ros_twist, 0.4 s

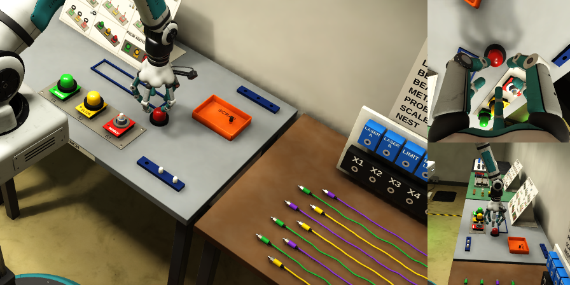R 576 23 84, 0 0 -100, -94 34 1, 58, tips 0 -37 147, 35 -11 146, 22 30 147, -22 30 146, -35 -11 147. Base. Camera -356 -773 1214, 59 36 -72, 63 -77 13

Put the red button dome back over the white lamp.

twist: {linear: {x: 0.035, y: -0.018, z: -0.004}, angular: {x: 0.00, y: 0.02, z: 0.31}}
gripper: {position: 0.059}
thumb: {thumb_x: 0.000, thumb_y: 0.000, thumb_z: 0.000}
index: {index_x: 0.000, index_y: 0.000, index_z: 0.000}
middle: {middle_x: 0.000, middle_y: 0.000, middle_z: 0.000}
ring: {ring_x: 0.000, ring_y: 0.000, ring_z: 0.000}
little: {little_x: 0.000, little_y: 0.000, little_z: 0.000}
cmd_vel: {linear: {x: 0.000, y: 0.000}, angular: {z: 0.000}}
